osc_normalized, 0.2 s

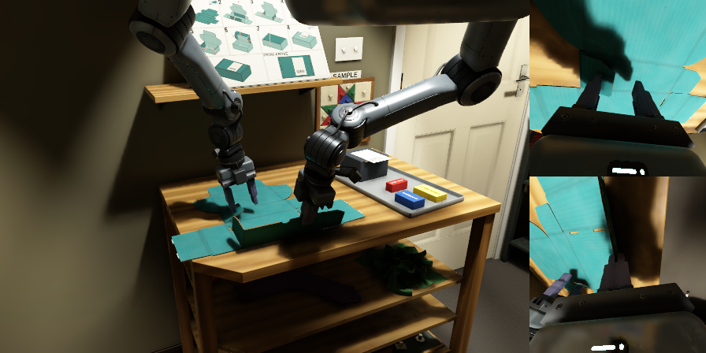R 321 -37 859, 35 1 -93, -93 2 -35, 2. L 509 60 839, -1 -18 -98, -1 -98 18, 55. Base. Camera -427 384 1308, 86 -36 -37, -40 -92 -3

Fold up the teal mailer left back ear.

[0.000, 0.000, 0.000, 0.000, 0.000, 0.000, 1.00, -0.002, -0.027, -0.065, 0.040, -0.006, 0.000, -0.17, 0.000, 0.000, 0.000]
